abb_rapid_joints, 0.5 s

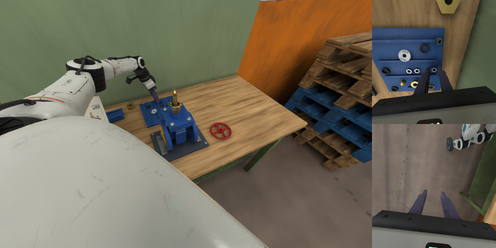R joints -8 125 1 72 126 -93 9, 382 -588 1128, 0 0 -100, 40 92 0, 45. L joints 75 61 -94 36 110 -64 -46, 518 635 812, 23 -6 -97, 27 96 0, 26. Torso joints 363. Base. Head 40 49. Camera 130 51 1329, 50 43 -75, 64 -76 0
T_ROB_R: MoveAbsJ [-8.3,124.8,0.5,71.5,125.5,-92.5,8.8], vmax, fine, tool0;
T_ROB_R: g_MoveTo 45.4;
T_ROB_L: MoveAbsJ [74.8,61.4,-93.8,35.9,110.1,-64.2,-46.2], vmax, fine, tool0;
T_ROB_L: g_MoveTo 26.0;
Set_torso [363.1];
Set_base [0.0,0.0,0.0];
Set_head [40.1,48.7];

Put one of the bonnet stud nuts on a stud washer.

T_ROB_L: MoveAbsJ [73.6,60.2,-93.4,34.0,110.7,-63.7,-47.2], vmax, fine, tool0;
T_ROB_L: g_MoveTo 11.0;
